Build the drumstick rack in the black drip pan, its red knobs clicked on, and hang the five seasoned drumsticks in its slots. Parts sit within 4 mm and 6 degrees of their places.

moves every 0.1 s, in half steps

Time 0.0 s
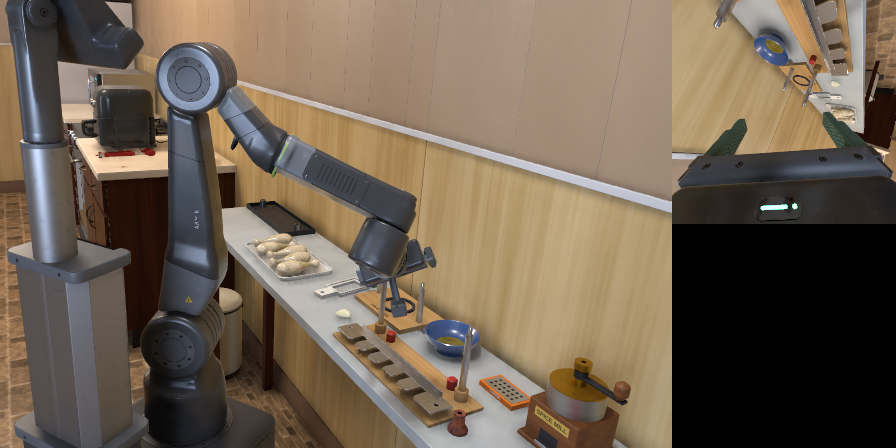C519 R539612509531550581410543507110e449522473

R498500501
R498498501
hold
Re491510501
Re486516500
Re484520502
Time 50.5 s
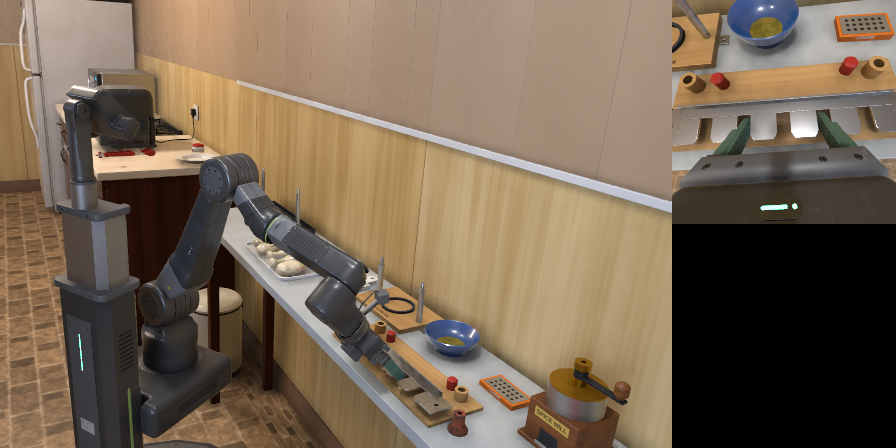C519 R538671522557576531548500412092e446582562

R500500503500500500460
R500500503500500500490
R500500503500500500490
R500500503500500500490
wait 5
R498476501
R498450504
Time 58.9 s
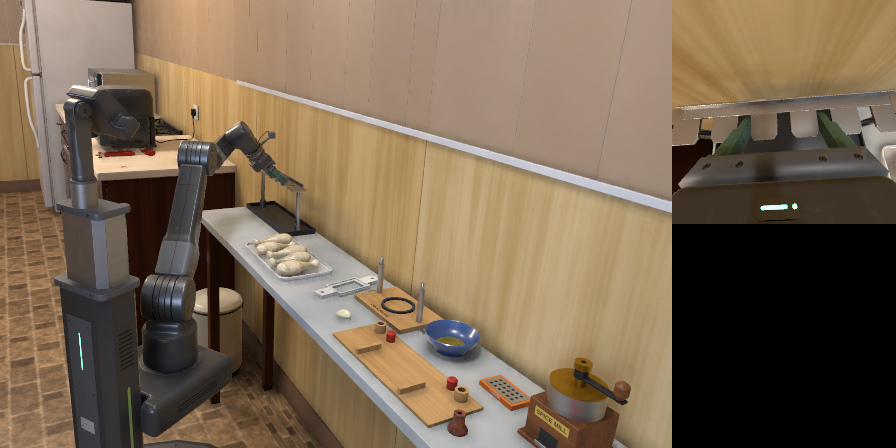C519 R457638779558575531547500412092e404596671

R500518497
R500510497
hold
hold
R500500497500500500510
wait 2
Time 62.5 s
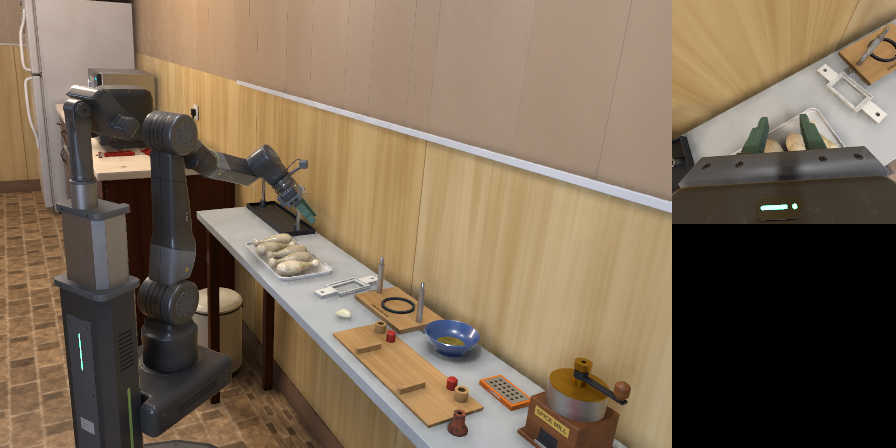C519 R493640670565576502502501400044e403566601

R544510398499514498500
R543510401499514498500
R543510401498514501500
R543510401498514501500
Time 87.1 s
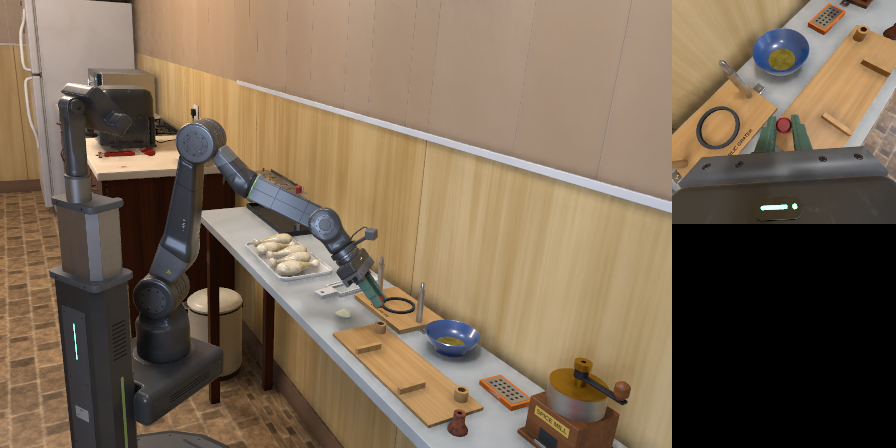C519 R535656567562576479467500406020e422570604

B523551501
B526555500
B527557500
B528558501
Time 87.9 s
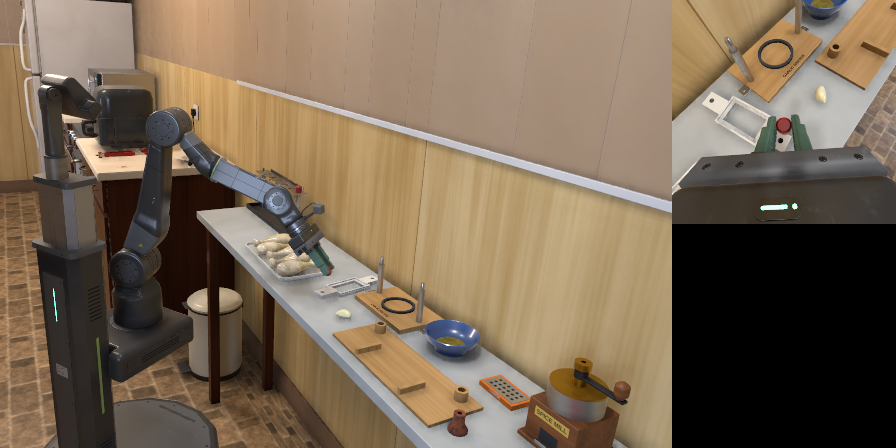C519 R504656612562576479467500405020e391570648

B518538500
B514530500
B510521501
B506512501
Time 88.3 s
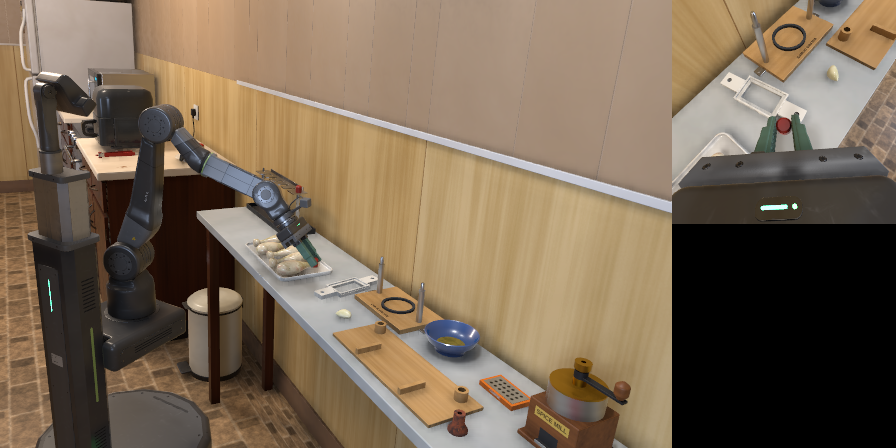C519 R496655623562576479467500405020e382570661

hold
hold
hold
hold
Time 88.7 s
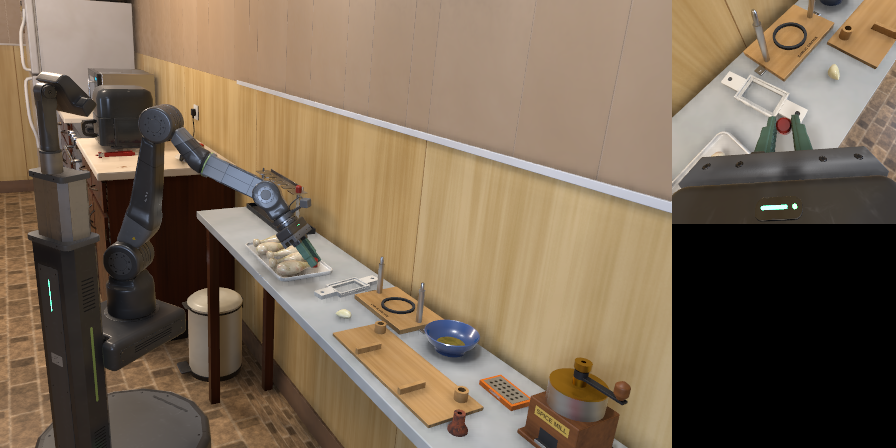C519 R496656623562576479468500405020e381570661

hold
R503482520500494500500
R505464541500486500500
R508448561500478500500
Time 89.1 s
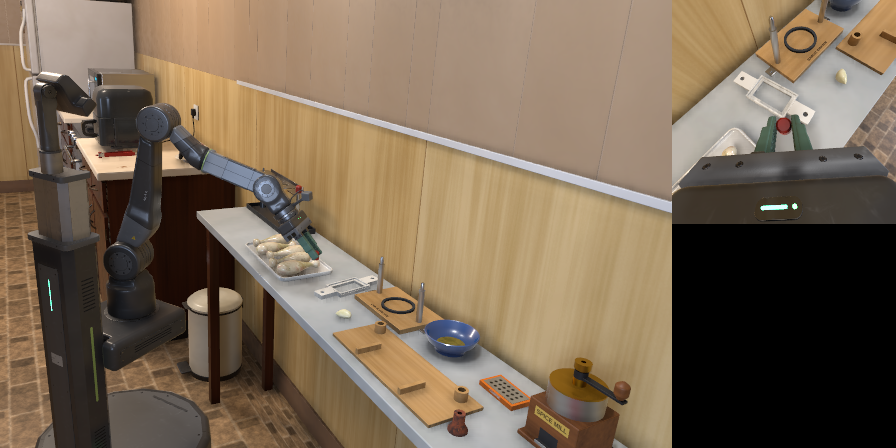C519 R497651629563576483474500403020e379570662

R513436575500472500500
R515432581500470500500
R512430583500468500500
R508432586500468500500
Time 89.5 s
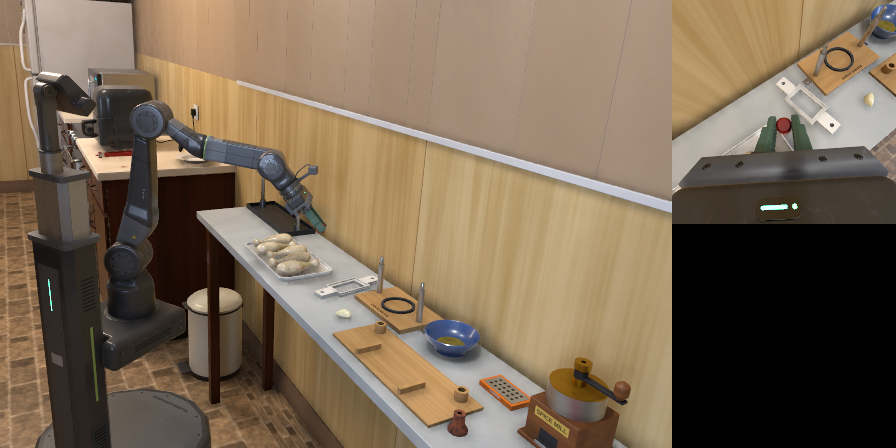C519 R500636647565576498497500400020e374568665

R504438589500470500500
R494450596500474500500
R482464600500478500500
R470480601502482499500
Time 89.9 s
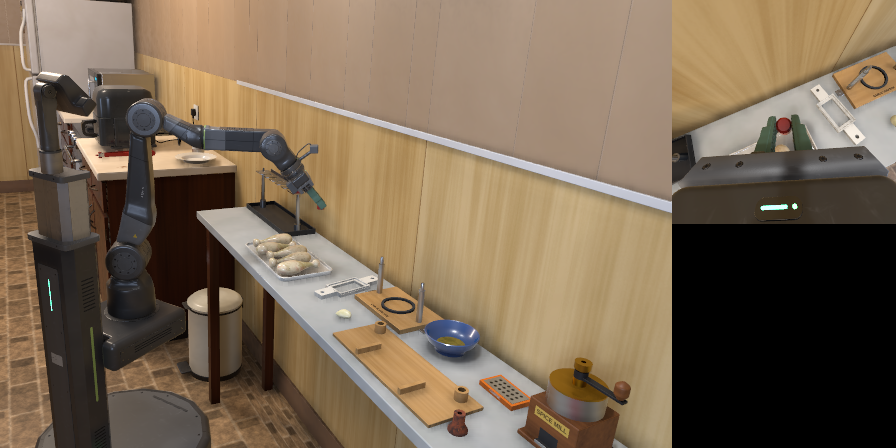C519 R498626669564576510516499401020e370568667

R462492600502484499500
R459498600500486500500
R457500601500486500500
R457500601500486500500
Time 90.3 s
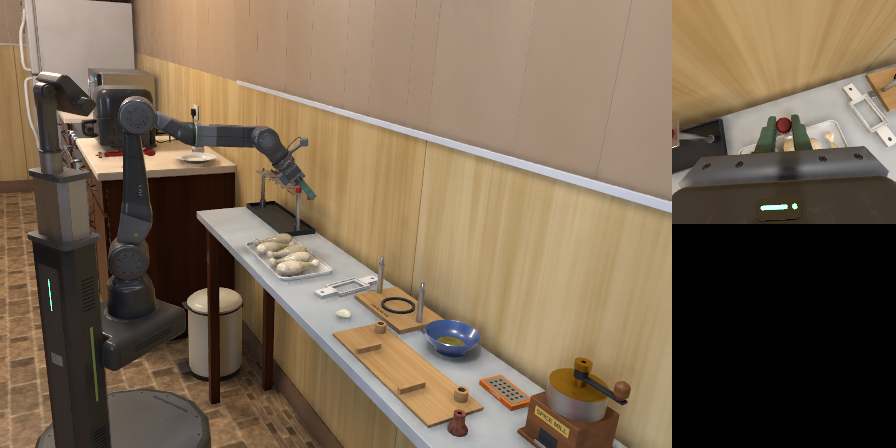C519 R489626691563576517527499404020e362567668

R458500598501486502500
R458500598503486500500
R459500600502488499500
R457500601500488500500
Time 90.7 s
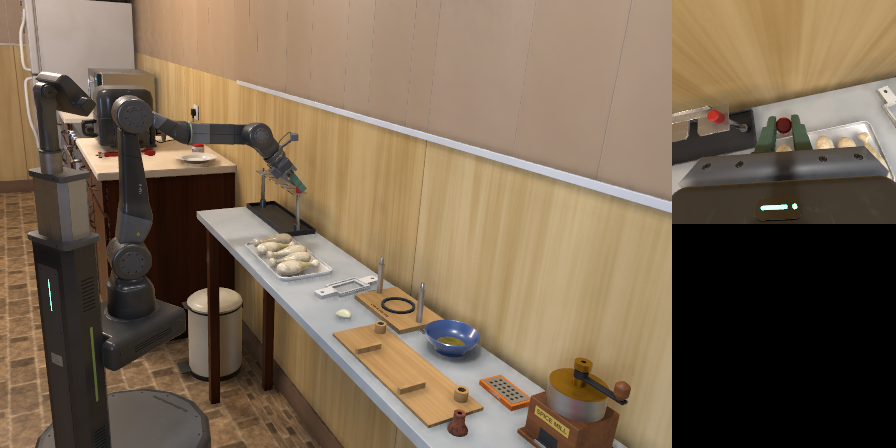C519 R480626713561576523536499407020e359566669

R457500601500486500500
R458500598501486502500
R458500598501486502500
R459500600502486499500
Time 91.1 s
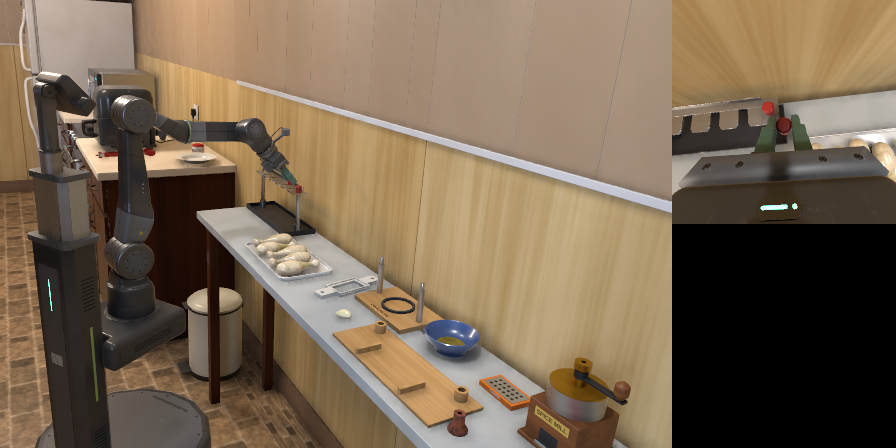C519 R471626735558576529545499411020e359566671

R459500600502486499500
R458500598500488500500
R458500598500488500500
R458500598500486500500
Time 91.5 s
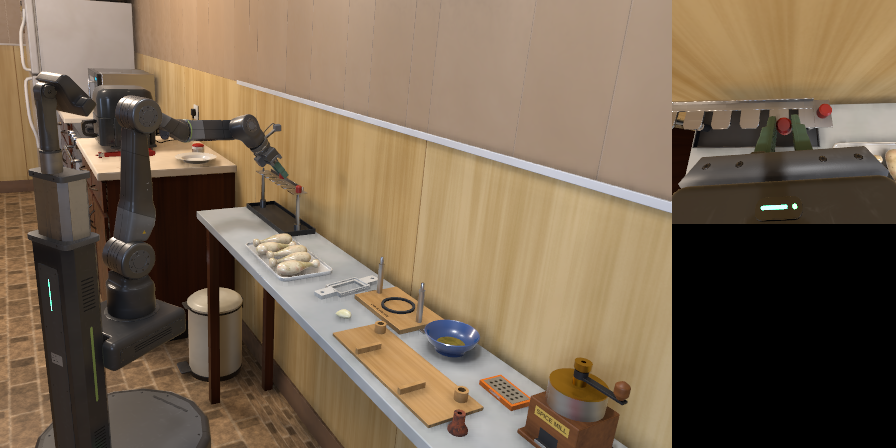C519 R462626758555576534553499415020e361567676

R458500598501486502500
R458500598501486502500
R458500598502486499500
R458500598502486499500
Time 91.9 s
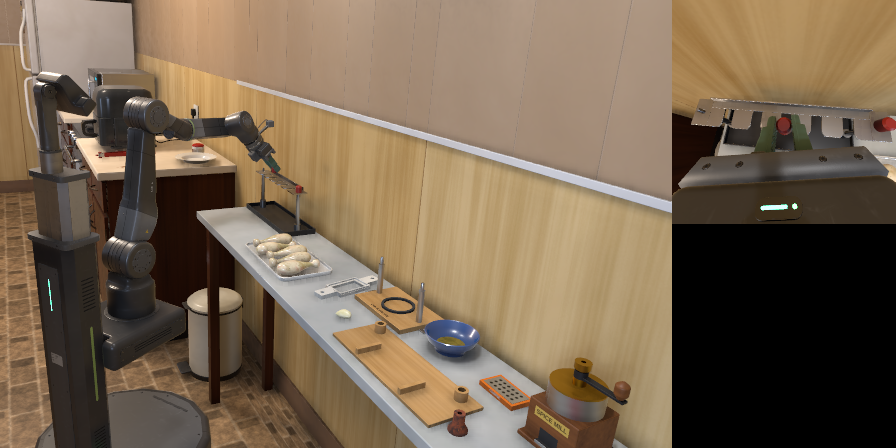C519 R452627780552576540562499421020e364569685

R458500598500486500500
R459498597501488502500
R458498595503488500500
R459500592502486499500
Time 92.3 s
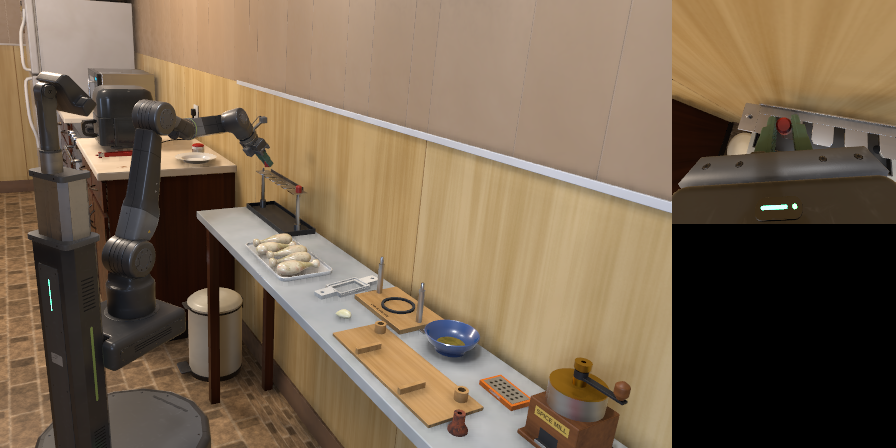C519 R443627802547576545569500428020e366572697

R461500586500488500500
R469498570500490500500
R480498547
R488498521502496499500
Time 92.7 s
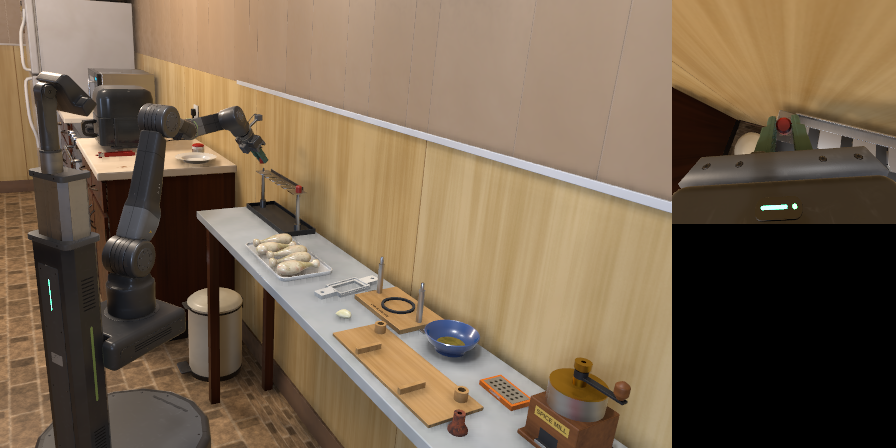C519 R438627816545576547573499432020e367576707

hold
R500498497501500502500
hold
hold
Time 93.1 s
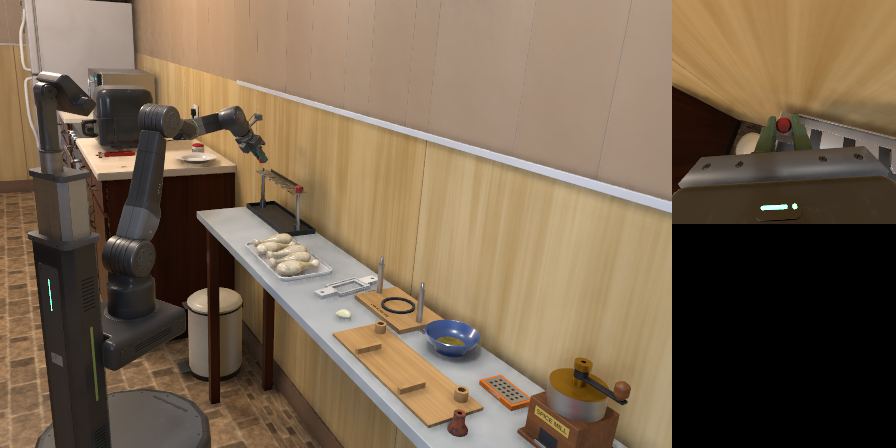C519 R438627816544576548574500432020e367576708

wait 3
R499498496
R500498493
R500498493
hold
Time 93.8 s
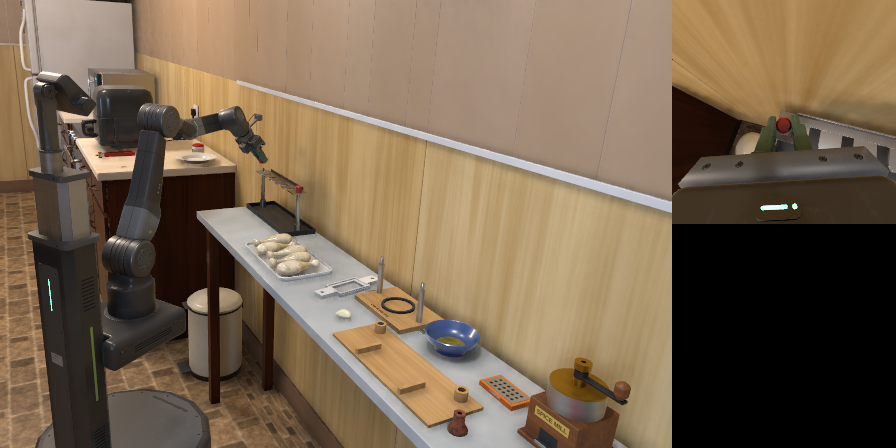C519 R438627815544576548574500432020e367576707

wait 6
R505508504
R510516507
R508522507
R501522502
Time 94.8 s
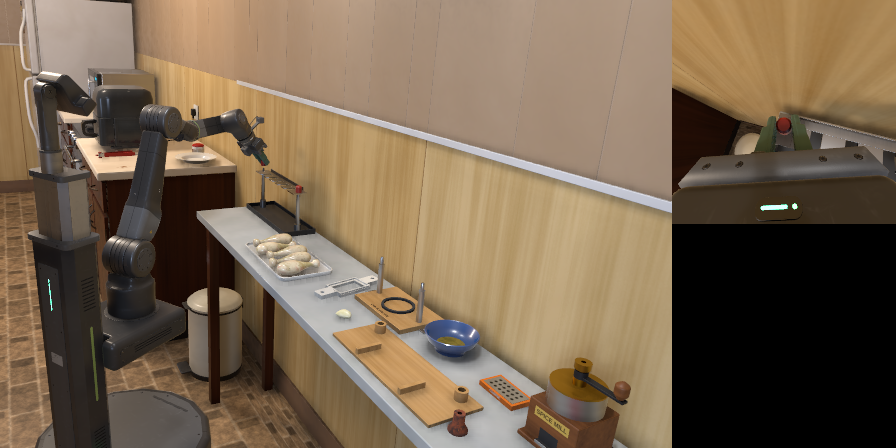C519 R439630817544576548574500432020e368577709

R499520498
R499518496
R500512497
hold
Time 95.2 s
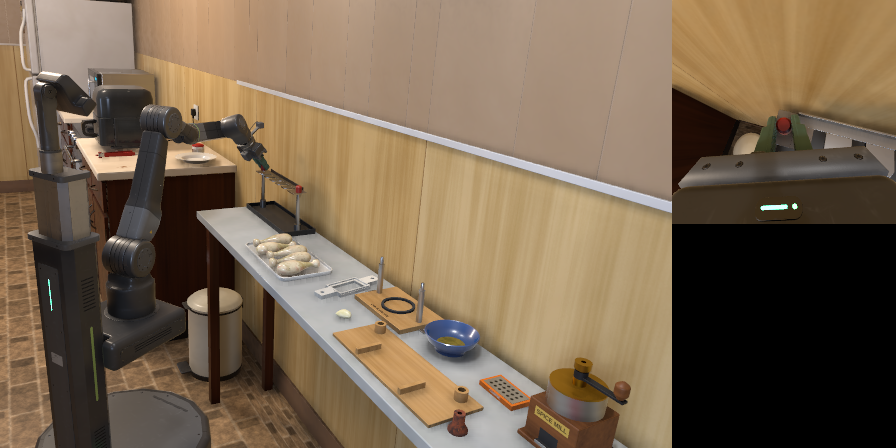C519 R439634817544576548574500432020e368577709

R499498498
hold
hold
hold
R500510500
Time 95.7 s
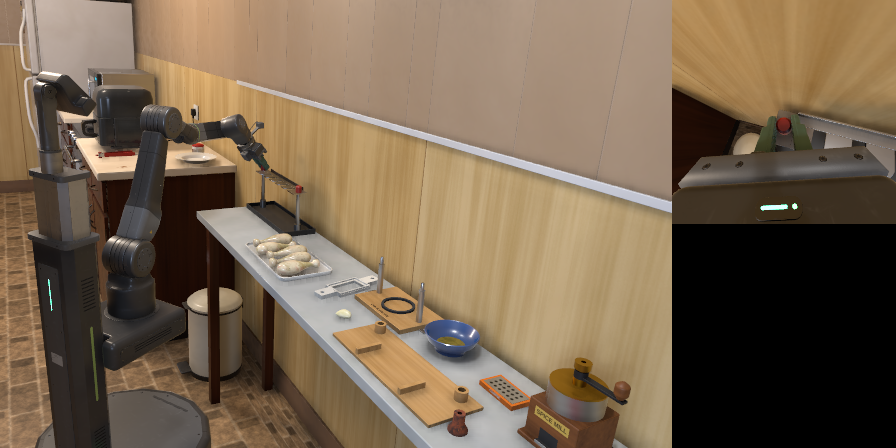C519 R439635817544576548574500432020e368577709

R500520500
R500526500
R500536500
R501536502
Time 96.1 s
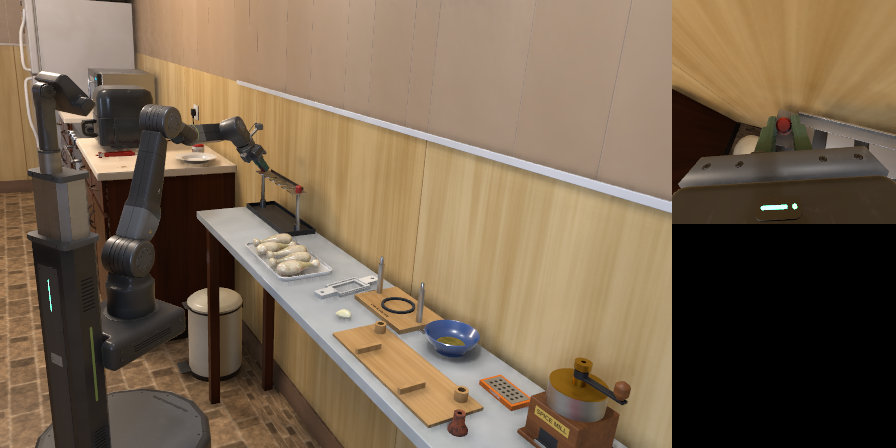C519 R439635817545574550574500432020e368577709

R501534502
R503524500
R502512499
R502498499
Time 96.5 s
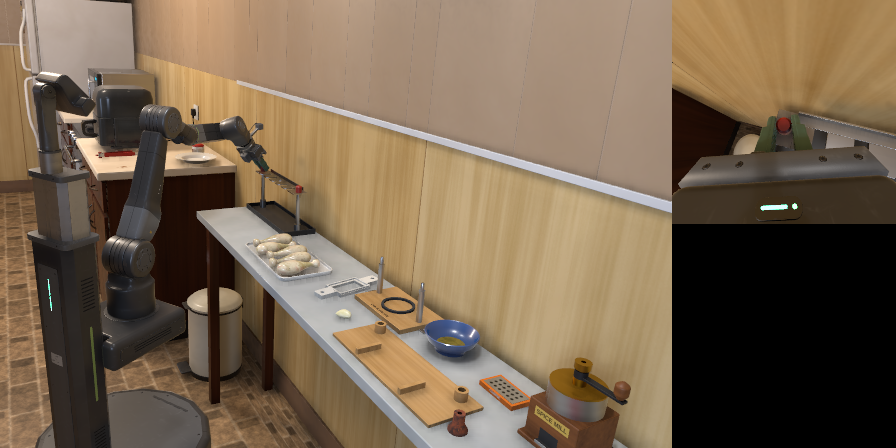C519 R439635817544575549574501432020e368577709

R499488498
R498486497
hold
hold
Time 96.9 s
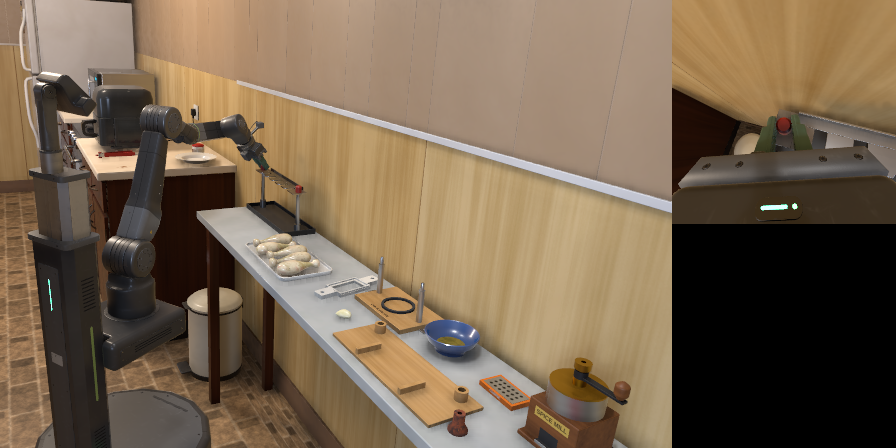C519 R439634817544576548574501432020e368577709

hold
hold
R498504497
R498510497497500500515
R499508498
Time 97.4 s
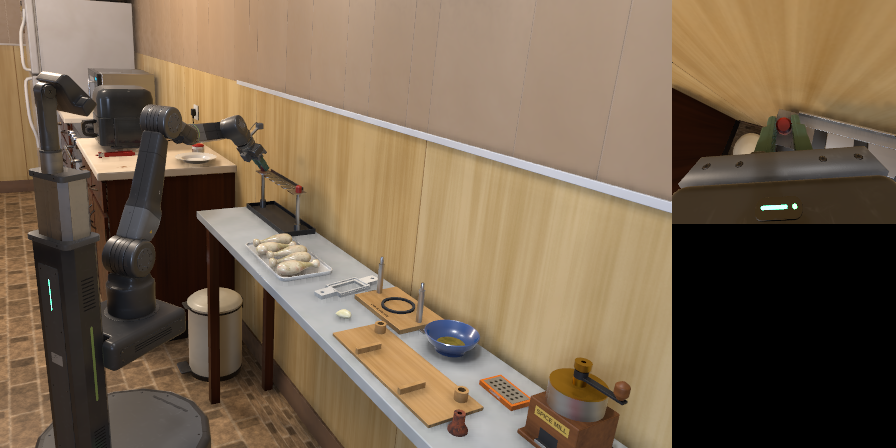C519 R439635817544576548574500432021e368577709

hold
hold
hold
hold
R488486484
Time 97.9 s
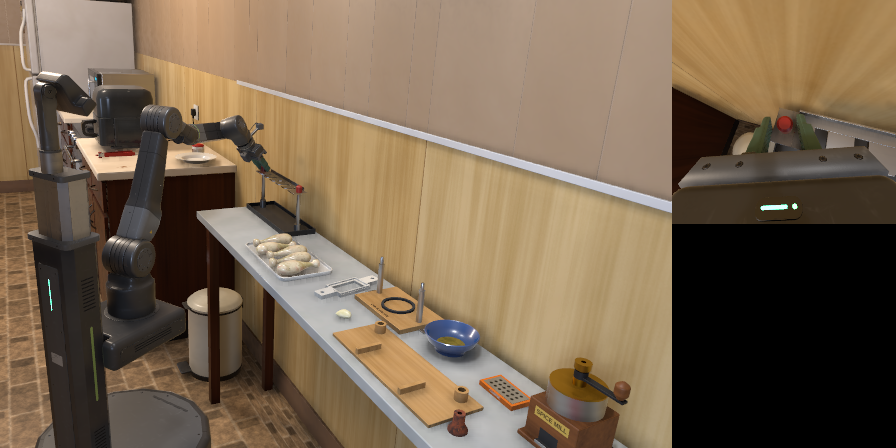C519 R439636817544576547574500432035e368577710

R476472468
R470468445502502499503
R472476429500502500500
R485494412498504501500
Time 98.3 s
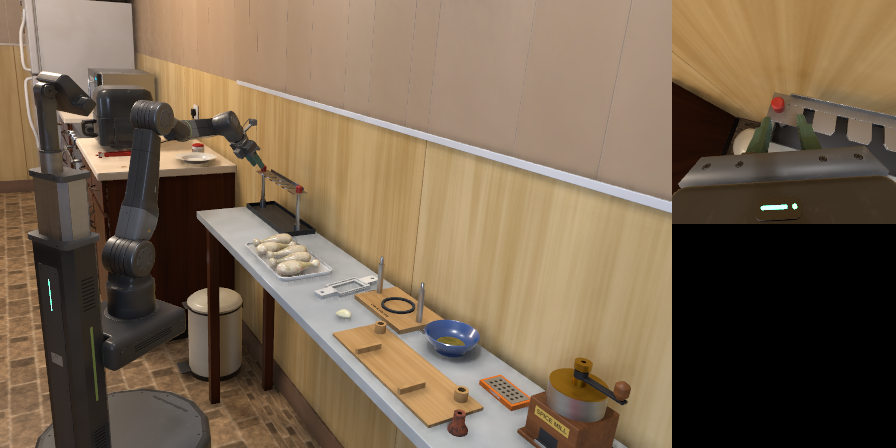C519 R433630806545576547573500432035e363572698

R499514404498508501500
R507522401500510503500
R507524398500510503500
R507524398497508502500
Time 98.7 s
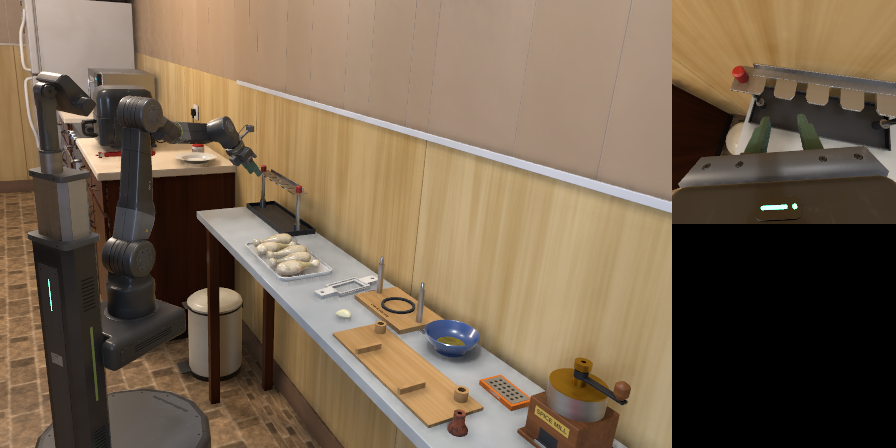C519 R434634784547577544568500427038e359568683

R505522399497508502500
R505524399498508501500
R505524399498508501500
R507524401498510501500
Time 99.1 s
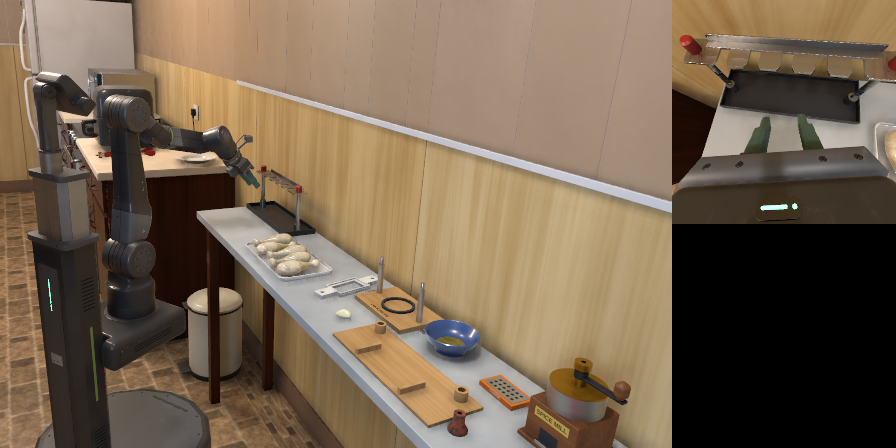C519 R435640762548578541564500423038e354566669

R507524401498510501500
R507524401497508502500
R507522401497508502500
R507522401498510501500
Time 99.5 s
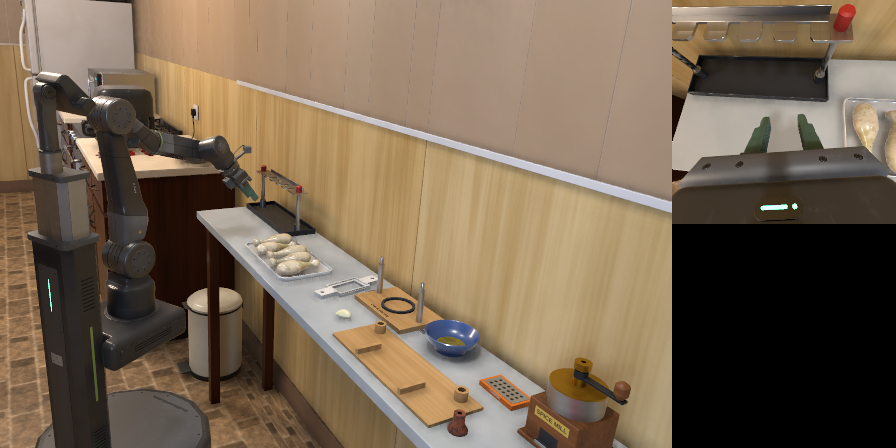C519 R437645739550579536559500419038e347566658

R507524401498510501500
R507524401498510501500
R507524401497510502500
R507524401497508502500
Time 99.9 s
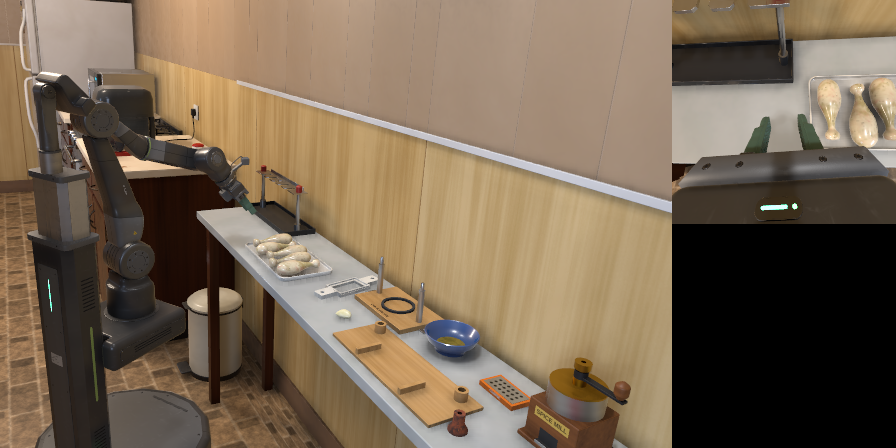C519 R438650717551580532553500415038e338568651

R508524402498508501500
R507526408498508501500
R507528418498508501500
R510532446497506500500
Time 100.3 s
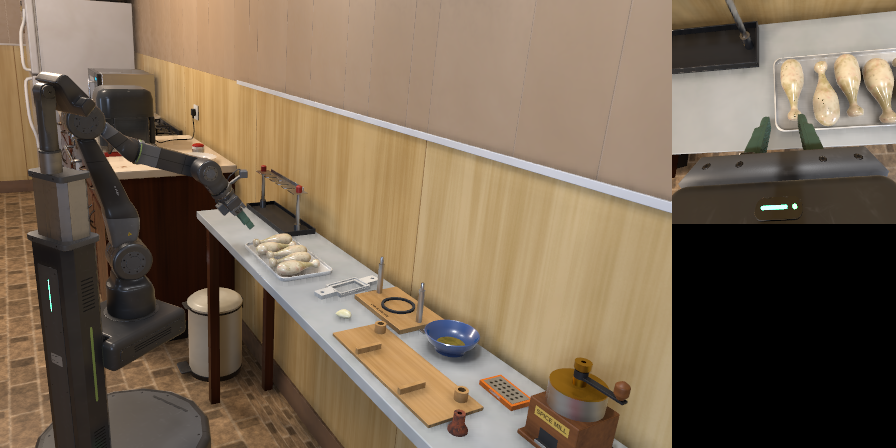C519 R439656697552580529548501412038e330569653

R509532476
R505522494498502501500
hold
R500500500
